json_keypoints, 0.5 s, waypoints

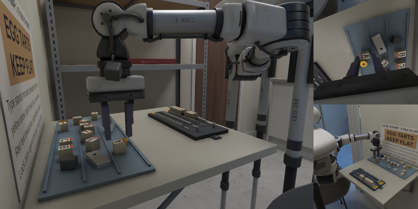R 810 133 57, 1 0 -100, 100 -7 1, 35. Base. Camera 913 515 194, -45 -87 -20, -88 47 -2
{"arm": {"points": [808.9, 133.1, 176.6, 782.1, 135.1, 56.5, 836.9, 131.1, 56.7]}, "base": [0.0, 0.0, 0.000]}

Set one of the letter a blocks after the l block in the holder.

{"arm": {"points": [807.3, 132.9, 158.0, 780.9, 135.3, 37.7, 835.7, 130.8, 38.2]}, "base": [0.0, -0.2, 0.000]}
